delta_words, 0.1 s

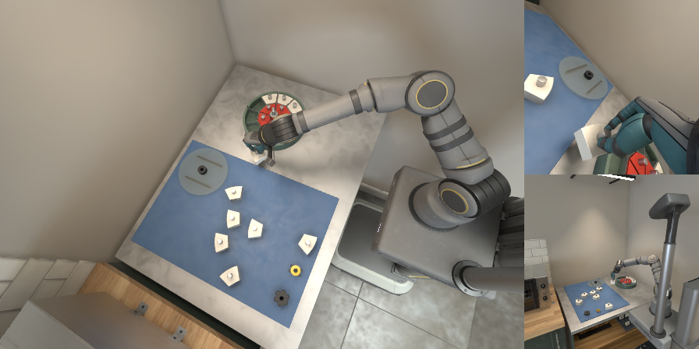R -100 746 376, 0 100 0, -89 0 46, 4, tips 13 25 104, 13 48 106, 5 36 55. Base. Camera 855, -10 93 36, 99 10 0

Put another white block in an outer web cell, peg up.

R right 4 up 2 away 21 ccw 12 close 4t501507498i501492498m500500500
